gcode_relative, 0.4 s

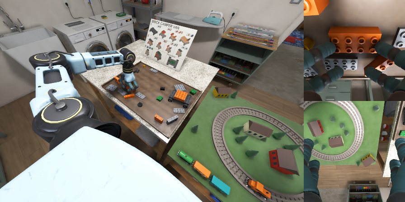R 545 -165 1301, 0 0 -100, 0 100 0, 112, tips 19 -66 131, 19 66 131, -19 66 131, -19 -66 131. L 375 480 909, -19 0 -98, -1 -100 0, 49, tips 19 34 117, 19 -31 115, -19 -23 110, -19 23 111. Base. Head 40 53. Camera 110 49 1408, 46 39 -80, 64 -76 0

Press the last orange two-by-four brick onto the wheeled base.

T2 G91 G1 X0.2 Y-0.5 Z9.1 A0.0 B0.0 C0.0 S31.8
T2 M100 (thumb) 0.0 -7.1 -6.0
T2 M100 (index) 0.0 3.7 -3.6
T2 M100 (middle) 0.0 3.1 -3.5
T2 M100 (ring) 0.0 -3.2 -3.6
